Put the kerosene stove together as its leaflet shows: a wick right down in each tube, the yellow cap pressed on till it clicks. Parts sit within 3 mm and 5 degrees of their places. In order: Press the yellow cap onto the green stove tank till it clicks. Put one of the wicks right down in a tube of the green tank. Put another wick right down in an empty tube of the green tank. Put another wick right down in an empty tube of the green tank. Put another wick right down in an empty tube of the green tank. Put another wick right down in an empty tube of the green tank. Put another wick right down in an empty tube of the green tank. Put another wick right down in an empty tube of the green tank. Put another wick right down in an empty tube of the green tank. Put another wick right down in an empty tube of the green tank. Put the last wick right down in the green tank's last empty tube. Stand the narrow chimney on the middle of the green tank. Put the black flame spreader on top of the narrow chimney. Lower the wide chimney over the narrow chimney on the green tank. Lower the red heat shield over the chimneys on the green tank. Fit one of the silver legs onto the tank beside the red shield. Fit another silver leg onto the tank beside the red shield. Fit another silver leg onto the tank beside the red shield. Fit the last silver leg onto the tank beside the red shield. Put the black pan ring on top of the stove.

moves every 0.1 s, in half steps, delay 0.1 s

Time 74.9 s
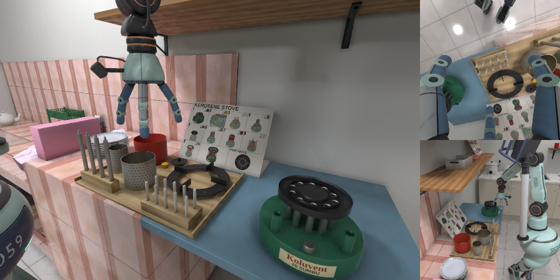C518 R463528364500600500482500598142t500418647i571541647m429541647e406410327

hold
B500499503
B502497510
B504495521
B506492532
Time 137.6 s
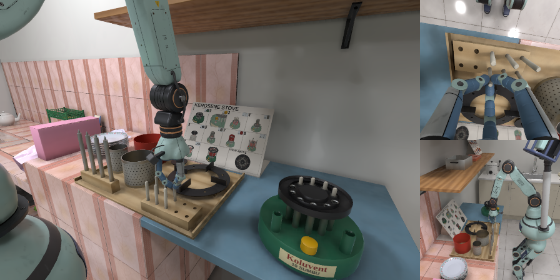C518 R473577378500600500438500578004t500491646i509505646m491505646e456432354

Rt500508496
R500498500
R500486500
R500470500
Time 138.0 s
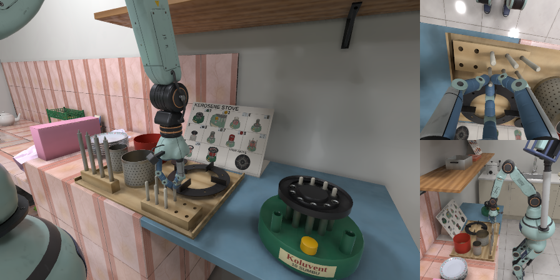C518 R473576378500600500438500578004t500491646i509505646m491505646e456432354

R501448498
R502428497
R515422495
R533430490
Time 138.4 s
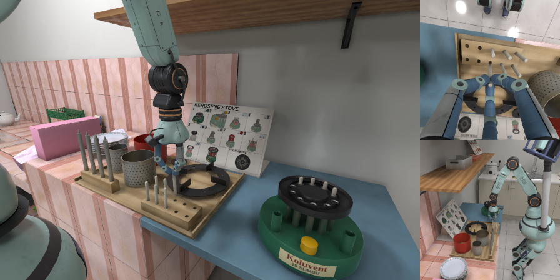C518 R474563378500600500438500578004t500491646i509505646m491505646e451424347

R558446485
R580460481
R592468477
R595470476
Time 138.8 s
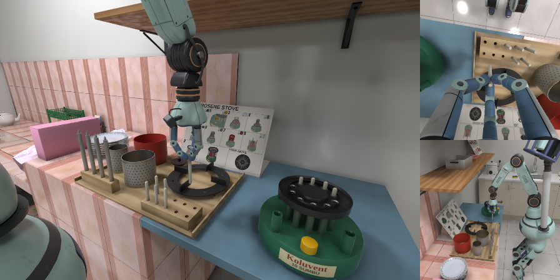C518 R488552374500600500438500578004t500491646i509505646m491505646e450419338

R595472476
R590474476
R576478479
R564482482
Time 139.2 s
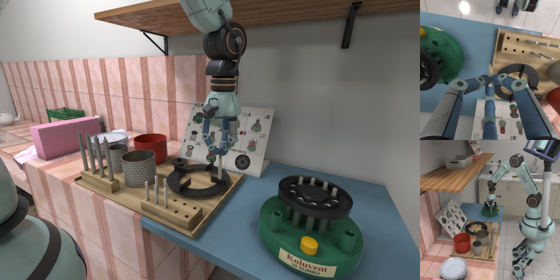C518 R509546369499600500438499578004t500491646i509505646m491505646e457421334

R566482484
R576482483
R585480480
R592476477
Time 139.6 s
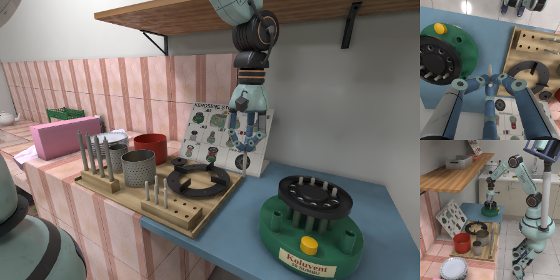C518 R525542365499600500438500578004t500491646i509505646m491505646e464424333

R596474477i491493494
R594476478
R580480481
R563484484
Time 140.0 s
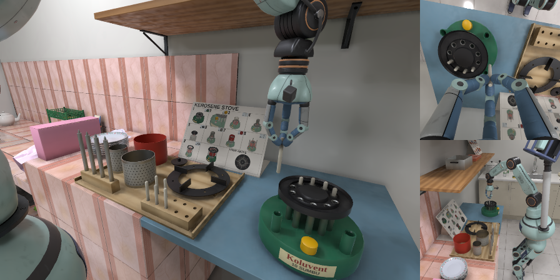C518 R545537361499600500438500578004t500491646i509505646m491505646e474429332

R537492491
R518500495
R506504499
R502506501
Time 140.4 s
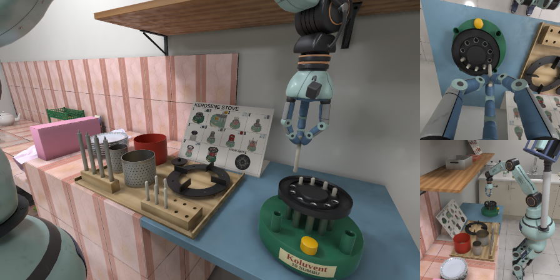C518 R553535359500600500438500579004t500491646i509505646m491505646e479433331

hold
hold
hold
R498524499
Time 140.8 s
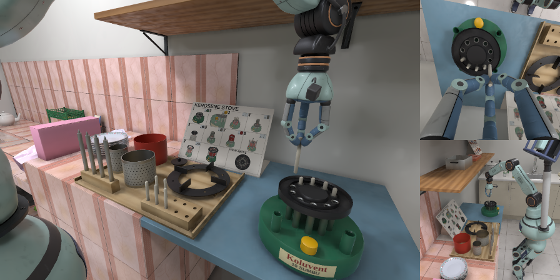C518 R553536359500600500438500579004t500491646i509505646m491505646e480434332

R498548496
R499550497
R500542500
R500548500
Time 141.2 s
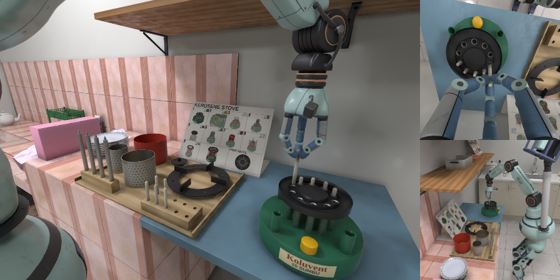C518 R552545358500600500438500578004t500491646i509505646m491505646e482436332

R502556501
R501560503
R501558503
R501548503
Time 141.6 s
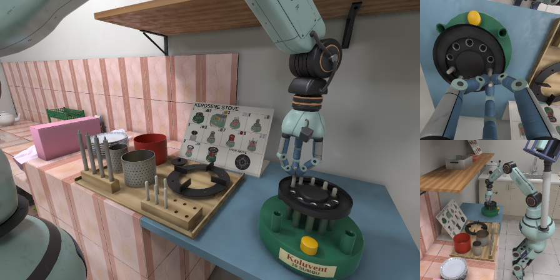C518 R552557359500600500438500578004t500491646i509505646m491505646e486441334

R502534501
R500518500
hold
hold
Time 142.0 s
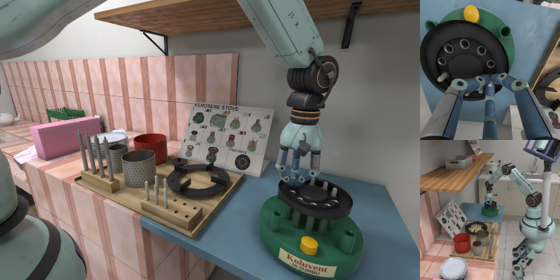C518 R553563359500600500438500578004t500490646i509504646m491505646e489445336

R500500500
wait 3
Rt500505498i494497497m506497497
R501502503t500501500i499499500m501499500
Rt500498500i502501500m499501500
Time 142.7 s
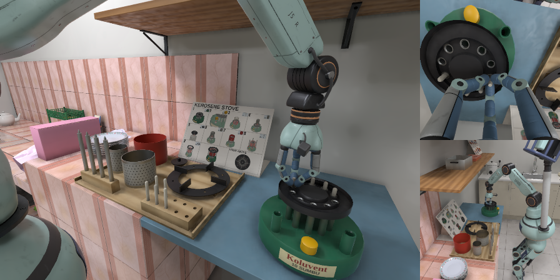C518 R553563359500600500438500579004t500490646i509505646m491505646e489445336

Rt500497500i503502500m497502500
R500504500t500492499i507505500m493505500
Rt500487499i511508500m488507500
Ri512509501m487508501
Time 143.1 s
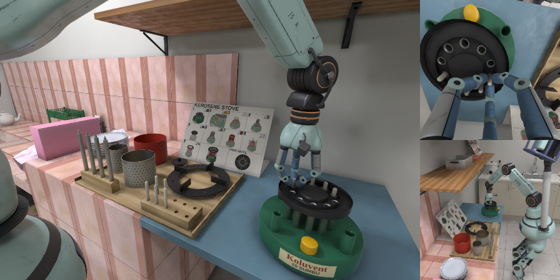C518 R553563359500600500438500578013t500485646i513506645m488507645e489445336

Rt500489502i511507501m489507501
Rt500492502i502501501m495503501
Rt500493502i498499500m501499500
Rt500494502m504498500
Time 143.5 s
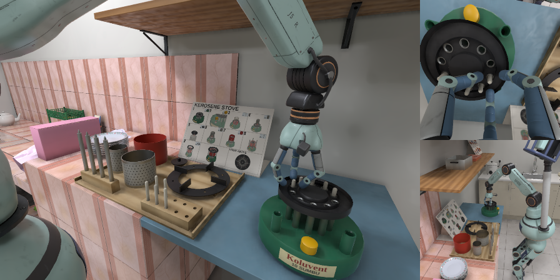C518 R553563359500600500438500579036t500477645i523513647m476514647e489445336

Rt500495503i498499500
Ri499499500m502499500
hold
hold
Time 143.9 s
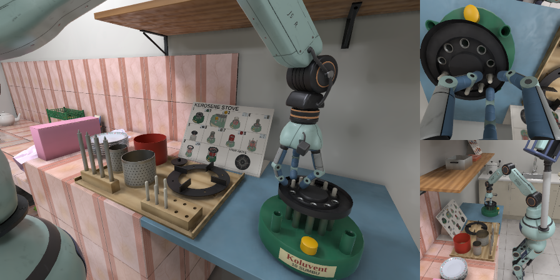C518 R553563359500600500438500579031t500476646i520512646m480512646e489445336

hold
R500500500
R500486500t500496502
R498472499t500498502
R493464500t500503500
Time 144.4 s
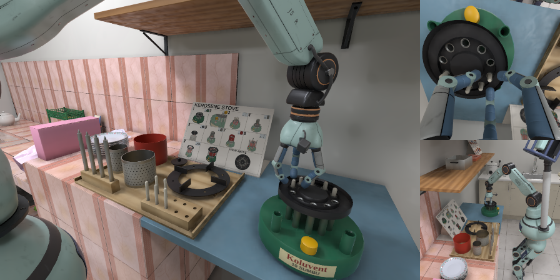C518 R553561359500600500438500579034t500472648i520512646m480512646e488444336

R478466500t500504499
R456470502
R430476504t500502499
R410478510
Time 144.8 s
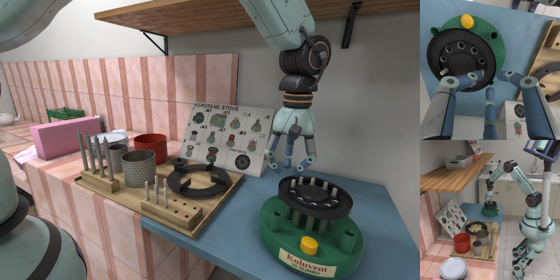C518 R545554359500600500438500579031t500476647i520512646m480512646e482438334

R399482512
R392490515
R392496515
R392500518
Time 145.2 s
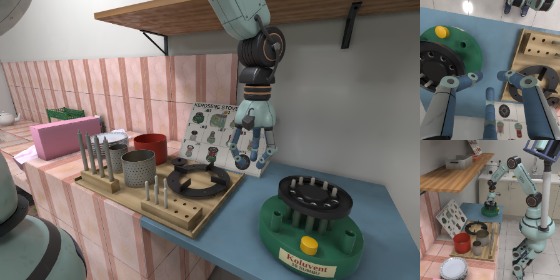C518 R523550362501600500438500578031t500477647i520512646m480512646e469427334

R391504519
R392506518
R392510518
R394512519
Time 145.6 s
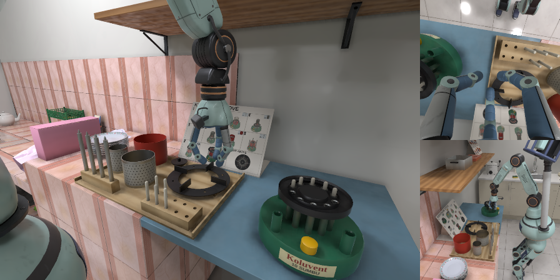C518 R499551366501600500438501579031t500477647i520512646m480512646e456420334

R395514517
R398516517
R412520514
R438520510
